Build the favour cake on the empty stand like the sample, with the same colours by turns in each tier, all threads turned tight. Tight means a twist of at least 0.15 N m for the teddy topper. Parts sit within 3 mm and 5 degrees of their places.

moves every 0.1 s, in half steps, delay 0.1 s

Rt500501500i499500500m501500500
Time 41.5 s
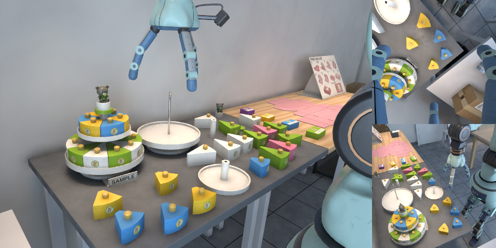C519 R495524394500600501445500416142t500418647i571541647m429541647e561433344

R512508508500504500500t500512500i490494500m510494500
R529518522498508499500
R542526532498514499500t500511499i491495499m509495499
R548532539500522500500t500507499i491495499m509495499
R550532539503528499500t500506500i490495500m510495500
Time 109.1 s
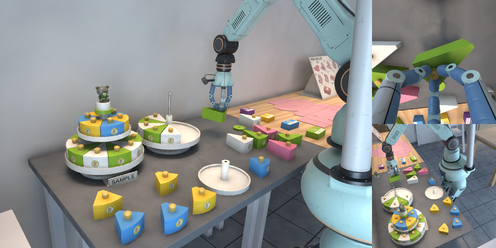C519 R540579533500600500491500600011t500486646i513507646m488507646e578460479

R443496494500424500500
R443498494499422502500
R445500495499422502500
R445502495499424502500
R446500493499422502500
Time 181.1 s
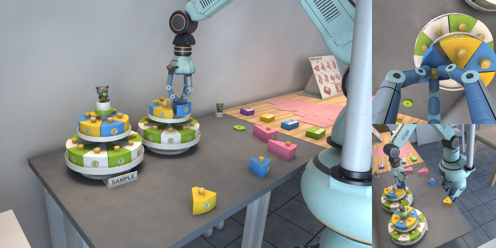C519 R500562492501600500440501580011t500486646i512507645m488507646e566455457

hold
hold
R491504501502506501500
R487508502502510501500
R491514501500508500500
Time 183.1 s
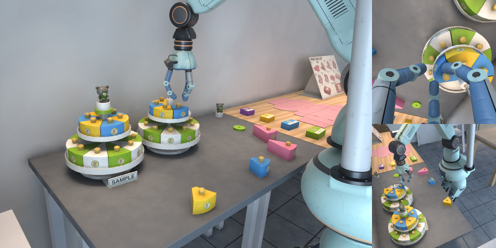C519 R500557478500600500446500584029t500478646i520512647m480512647e569450452

R520546391500504500500
R522552392498506499500
R523552390498506499500
R521552389498506499500
R520552391500506500500
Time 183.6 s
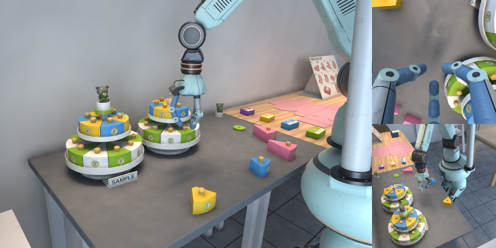C519 R507570447500600501451500587030t500478646i520512647m480512647e570447442

R522552394500506500500
R522552394
R520552391497504501500
R521550395
R517540415
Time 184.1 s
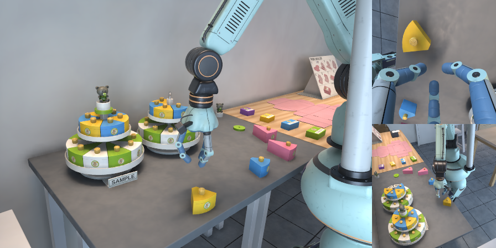C519 R513585417500600501455499589030t500478646i520512647m480512647e562451430

R512530437
R507516465
hold
hold
R499500502
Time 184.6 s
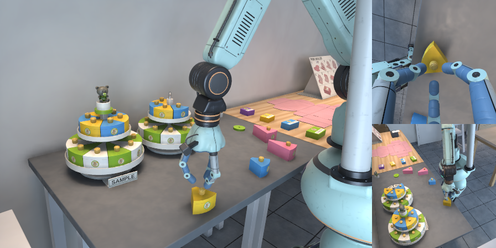C519 R515590406500600500455500589030t500478646i520512647m480512647e558454423

hold
hold
R500516500t500501500i497498499m503498499
R500530500t500505499i493495497m508495497
R500532500t500504501i495497500m505497500
R500524500t500509501
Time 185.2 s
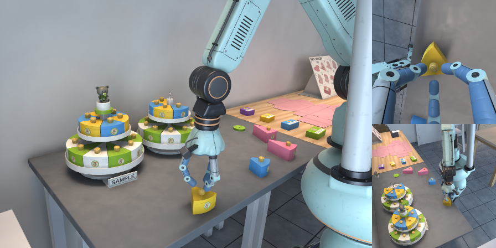C519 R515593406500600500455500589025t500479646i518510646m483510646e556456422

R500514500t500503500i498499501m502499501
R500508500t500506499i496498500m504498500
Rt500503500
Rt500504499i496498498m504498498
Rt500507496i491495494m509495494
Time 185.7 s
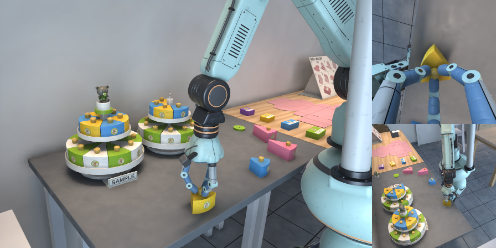C519 R515597406500600500455500589014t500486647i514508647m487508647e553458422

Rt500510494i488493492m513493492
R500498500i488493493
R500486500m512493493
R501474504
R502468526500498500500t500506497i492496496m508495495
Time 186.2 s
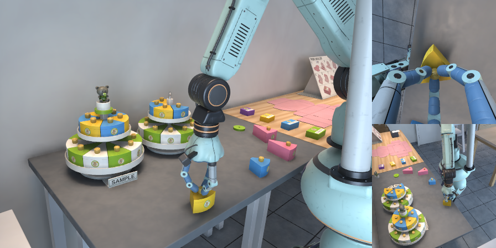C519 R515596406500600500455500589011t500488646i513507646m488508646e554457422

R505466550500492500500m508495496
R507460576501484498500
R510456594501476498500
R510454600500468500500
R511454604500462500500t500508496i490495495m510493494
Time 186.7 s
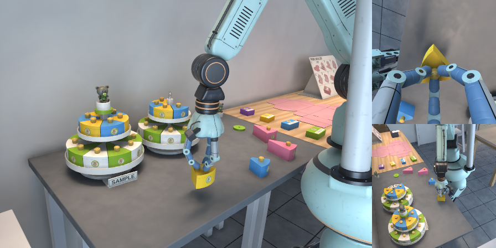C519 R517585421500600500445500583012t500487646i513507646m488508646e563450431

R511454604500460500500t500509496i488494494m511492493
R509454604502458501500m512492493
R509456604503456499500
R509456604501454498500t500510495
R508454606500454500500
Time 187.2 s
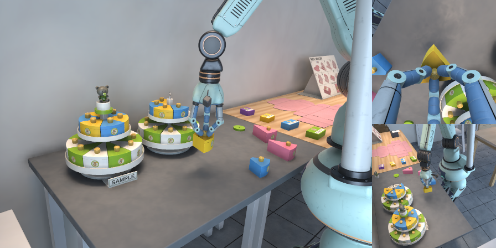C519 R519573450500600500417500556011t500487646i513507646m488507646e575444442

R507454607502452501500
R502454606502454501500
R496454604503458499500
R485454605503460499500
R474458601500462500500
